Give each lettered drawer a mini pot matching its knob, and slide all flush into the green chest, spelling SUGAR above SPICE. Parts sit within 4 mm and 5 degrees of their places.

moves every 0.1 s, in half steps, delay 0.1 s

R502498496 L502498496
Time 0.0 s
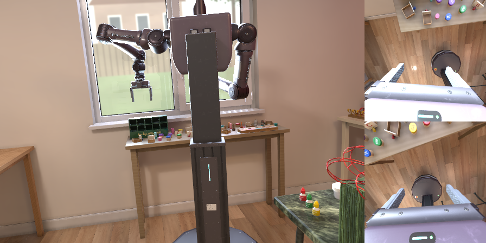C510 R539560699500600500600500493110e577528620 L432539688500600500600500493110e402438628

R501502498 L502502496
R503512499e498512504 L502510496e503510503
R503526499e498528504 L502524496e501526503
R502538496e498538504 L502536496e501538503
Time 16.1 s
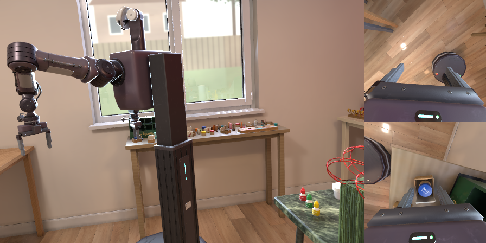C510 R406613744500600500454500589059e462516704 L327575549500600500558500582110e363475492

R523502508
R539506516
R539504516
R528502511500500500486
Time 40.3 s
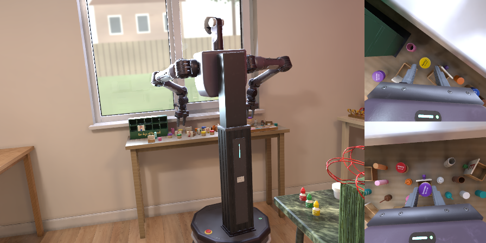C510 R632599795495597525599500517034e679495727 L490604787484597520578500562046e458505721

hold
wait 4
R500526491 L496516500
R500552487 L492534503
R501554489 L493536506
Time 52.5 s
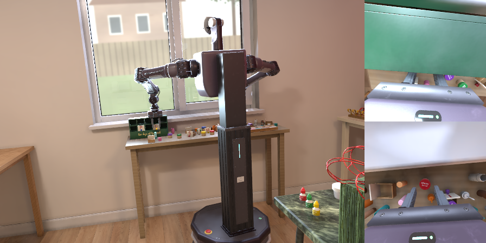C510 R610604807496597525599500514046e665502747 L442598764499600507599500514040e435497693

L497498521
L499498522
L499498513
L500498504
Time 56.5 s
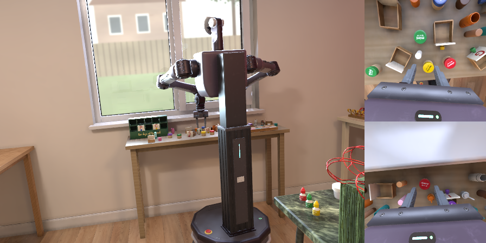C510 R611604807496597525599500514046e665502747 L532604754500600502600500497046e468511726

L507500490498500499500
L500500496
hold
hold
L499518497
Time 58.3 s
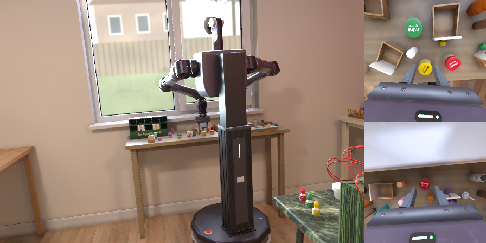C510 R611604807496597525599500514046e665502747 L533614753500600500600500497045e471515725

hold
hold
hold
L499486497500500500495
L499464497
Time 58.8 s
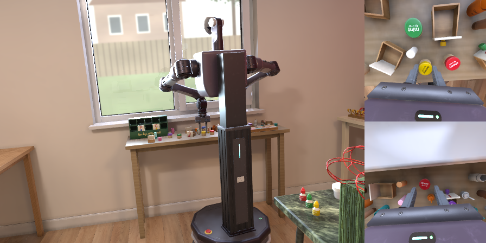C510 R611604807496597525599500514046e665502747 L533613752500600500600500497034e471515725

L500444504
L506430516e506454516
L510440535500496500500e521442525
L519466559500490500500
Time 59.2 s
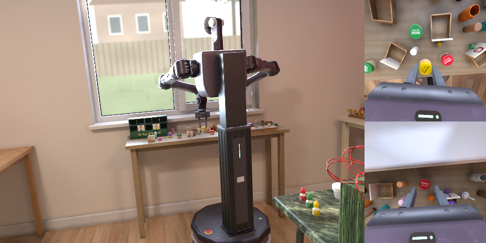C510 R611604807496597525599500514046e665502747 L534601756500600500600500497034e471506728

L522490576500486500500
L523500583500484500500
L520502575500484500500
L517502559503486499500
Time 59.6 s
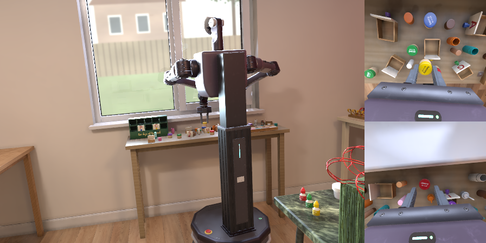C510 R611604807496597525599500514046e665502747 L539599773500600499600500509034e484505733

L511500538503490499500
L506500520
L502500510
hold
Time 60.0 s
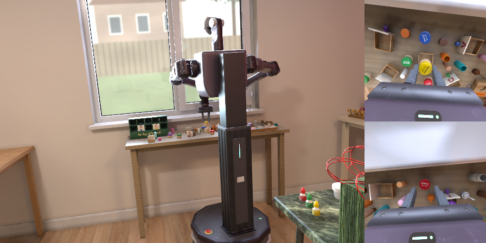C510 R611604807496597525599500514046e665502747 L542599781500600500599500514034e490506734

hold
hold
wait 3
L500526491
L500552485
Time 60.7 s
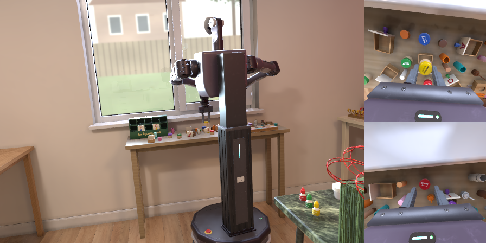C510 R611604807496597525599500514046e665502747 L542600781500600500599500514034e490507734

L500556485e515528496
L498544490e516518499
L498526495
L500512496502500501525
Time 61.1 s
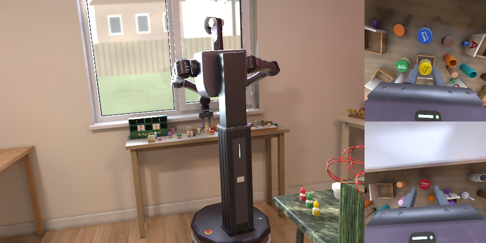C510 R611604807496597525599500514046e665502747 L542611779500600500599500514034e492511733

L499504497
hold
L499498497
hold
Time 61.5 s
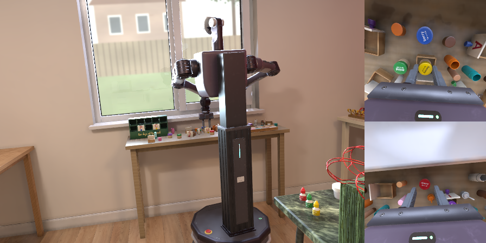C510 R611604807496597525599500514046e665502747 L542612779500600500599500514057e493512733

hold
L499500493
L501502474
L505504456
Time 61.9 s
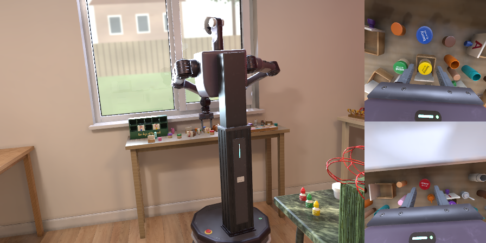C510 R611604807496597525599500514046e665502747 L542613778500600500599500514059e491512733

L504504458
L502502472500500500486
L500502485
hold
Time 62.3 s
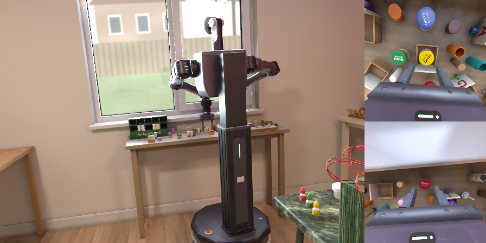C510 R611604806496597525599500514046e665502747 L543614771500600501599500514059e488514732

L499498497
hold
hold
L499494497500500500492
L499476497
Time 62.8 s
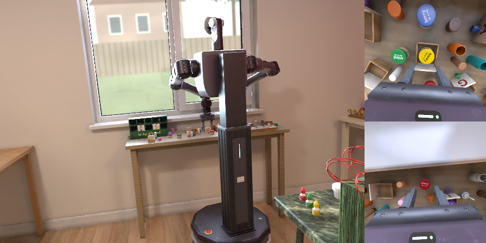C510 R611604807496597525599500514046e665502747 L543614771500600500599500514051e488513732

L497454497
L483434494
L464426488e455458497
L433446478e432466484
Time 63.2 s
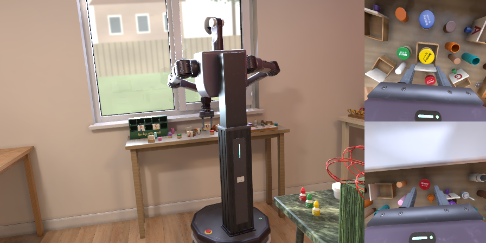C510 R611604807496597525599500514046e665502747 L541603770500600501599500514051e481507732

L406470470e413480469
L388482466e404484456
L382486465e409480449
L383486463
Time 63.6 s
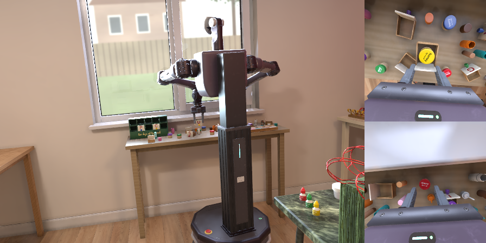C510 R610604807496597525599500514046e665502747 L516596763500600501599500514051e460502722

L387486463
L384486464
L384486466e435480426
L383486468e444476426
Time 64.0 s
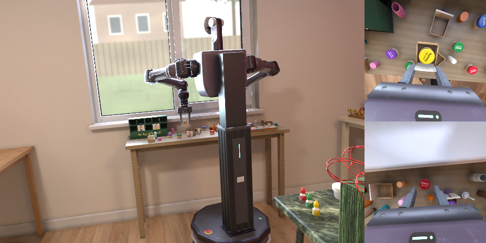C510 R611604807496597525599500514046e665502747 L493593756500600501599500514051e442498705

L383486468
L383486472
L381486476
L379484480
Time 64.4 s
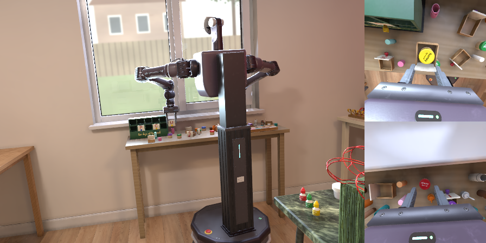C510 R611604806496597525599500514046e665502747 L467590750500600500599500514051e433495688

L380484482
L380486482500500500500e488486459
L382486483
L383486481
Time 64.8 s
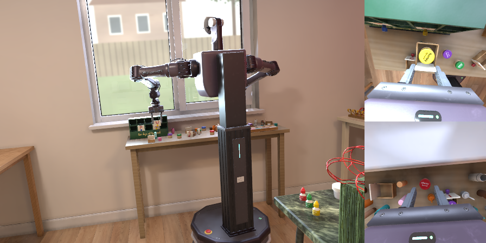C510 R610604807496597525599500514046e665502747 L440587746500600500599500514051e429492677

L389488484
L409492497
L435496512
L465498519
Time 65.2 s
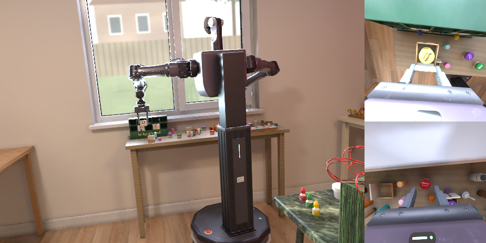C510 R610604806496597525599500514046e665502747 L417585745501600500599499514051e429492677

L489498519
L499498511
hold
hold
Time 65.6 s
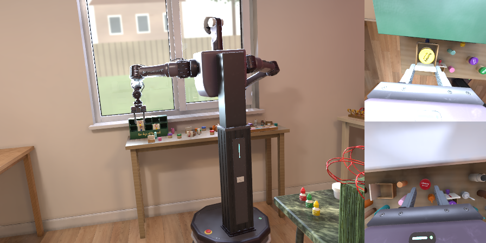C510 R610604807496597525599500514046e665502747 L414585749500600500599500514051e430492680

hold
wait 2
L503498499
hold
hold
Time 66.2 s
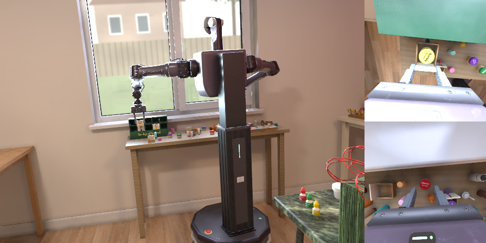C510 R610604806496597525599500514046e665502747 L414585748500600500599500514051e430492680

L503498499
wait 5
R499518502 L501498503
R498536508 L501498512
R498536508 L499498526
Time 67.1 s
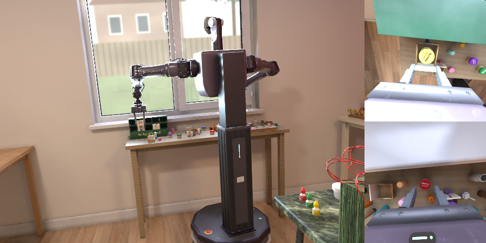C510 R610607807496597525599500514046e663503748 L414585749500600500599500514051e431492682

R498528508 L495500540e518498552
R498520504 L495500548e525496565
R499510502502500501484 L494498550e526504567
L496498538
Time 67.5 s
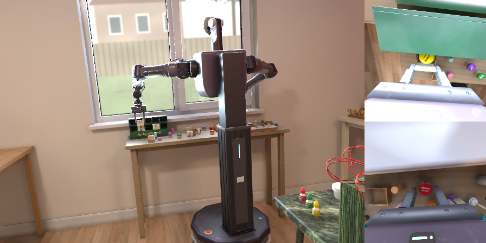C510 R610613809496597525599500514046e661505750 L413585759500600500599500514051e435492693

R502500496 L499500522500498500510
L500498509502498501507
hold
hold
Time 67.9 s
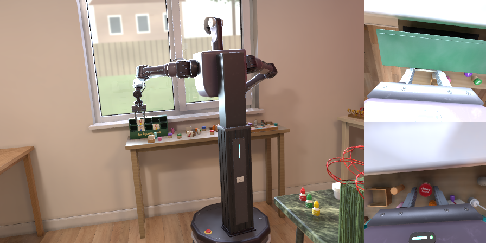C510 R610613809496597526599500514034e661506750 L412586764500600500599500515058e437493697

hold
hold
R501500498500500500495
hold
R501494498
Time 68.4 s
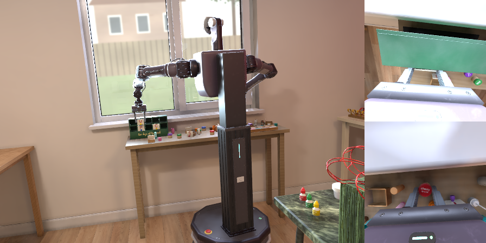C510 R610613809496597526599500514034e661506750 L412586764500600501599500515058e437493697

R501476498
R499454497 L500498496
R486434491500498500500 L501498483506502501500
R467428480500490500500 L504498473513502501500
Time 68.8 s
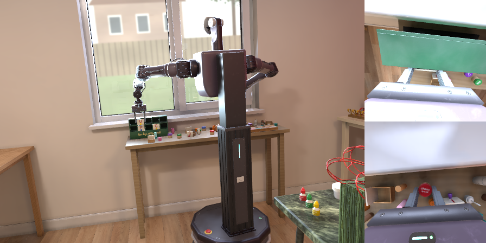C510 R608604808496597525599500515034e664503748 L413586763500600502599500514058e435493694

R437450464500468500500e490484513 L502496477
R412480453500442500500 L501496487504500500482
R396496448500424500500
R390502443500418500500
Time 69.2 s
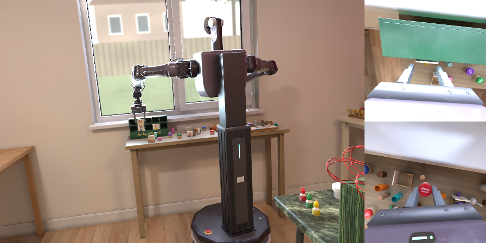C510 R590597799486597522585500553034e661501751 L413585760499600507599500514058e432493687

R388500442500416500500e450504541
R389498440500414500500e440502545
R389496440500414500500e428506546 L502498496
R390498438500414500500e416502547
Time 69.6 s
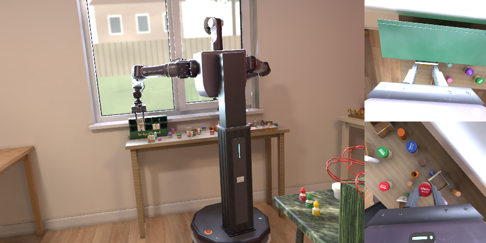C510 R565598786476597509535500594034e648502760 L413585760499600507599500514040e432493687

R389500440500414500500
R390498443500414500500 L502498501
R391498441499414502500 L500498513
R391498441499414502500e372492524 L499498522
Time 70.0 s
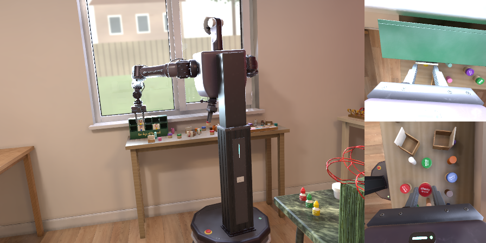C510 R540598773476597491468501595034e625502769 L412586761499600507599500514040e433493689

R391500441500414500500 L500496520
R394500442502418501500 L501496512
R409500449502428501500 L502498505
R431502459502444501500
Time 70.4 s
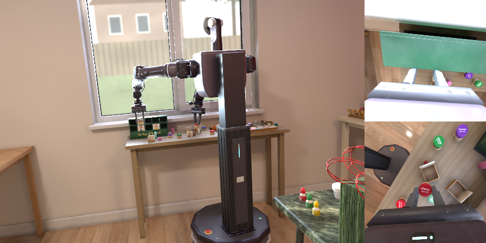C510 R516598761486597479419501558034e595500769 L412586765500600507599499514040e435493692

R457500474499468502500
R478500485
R492500494
R499498497502500501500
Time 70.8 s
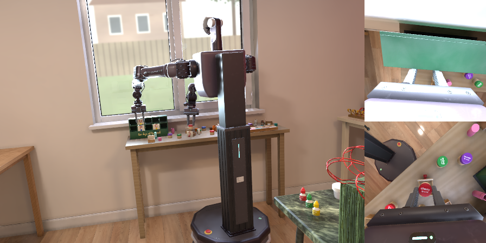C510 R509599757488597477411500546034e586500767 L412586765499600507599500514040e435493692

R503498499
hold
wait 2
R504498500
R506498501
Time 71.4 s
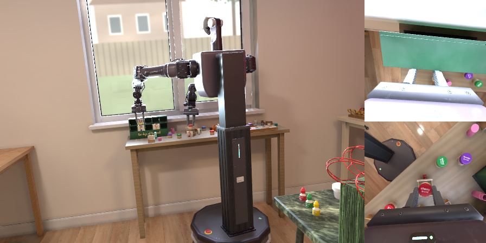C510 R509599757488597477411500546034e586500767 L412586765499600507599500514040e435493693

hold
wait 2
R503500497
hold
hold
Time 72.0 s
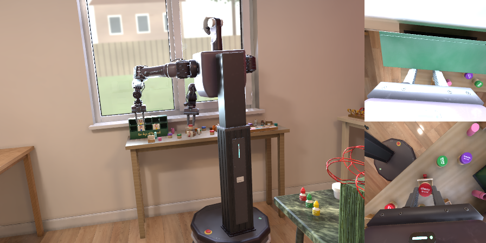C510 R510599757488597477411500546034e586500767 L412586765499600507599500514040e435493693

R503498499
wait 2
R505526504 L507496481
R507554510 L510496460502500501519
R506556507 L518498431500502500500
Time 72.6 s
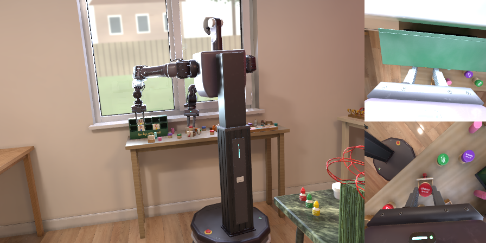C510 R510607759488597477411500546034e585504766 L413586759499600507599500514040e432493687

R504542502 L533500414500506500500
R503526499 L561502416498522499500e484496424
R503514499500500500512 L586506429496540500500e493494448
L598514440493554501500e496498470
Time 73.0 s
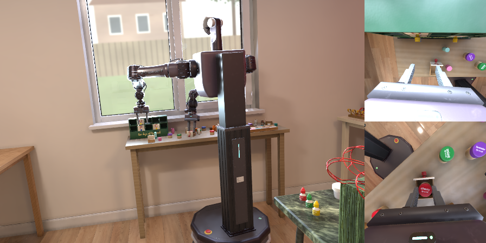C510 R510612759489597477411500546034e583508765 L428587742500600505600501492059e428492670

L598520446493560501500
L581520454493554501500
L561518462494544499500
L540512475496526500500
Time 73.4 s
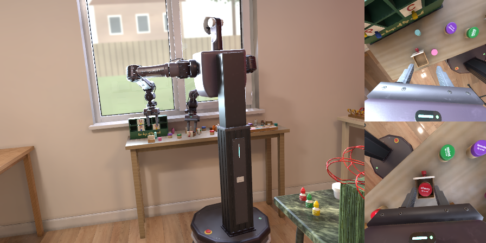C510 R510612759488597477411500546046e583508764 L443591734500600501590500457059e428493666

L524504487
L514500493
hold
hold
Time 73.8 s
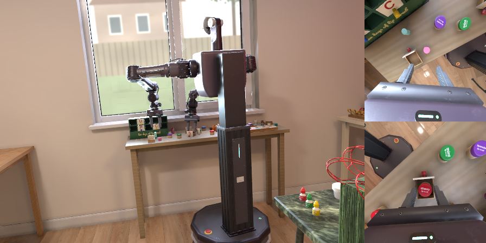C510 R510612759489597477411500546046e583508764 L446592732500600500589500454059e428493666

hold
R507480499 L513498510500498500500
R516460503500502500500e519472511 L530498525503494499500
R539454511502516501500e545470523 L555498548505490498500
R567458518503534499500 L575498566508484497500
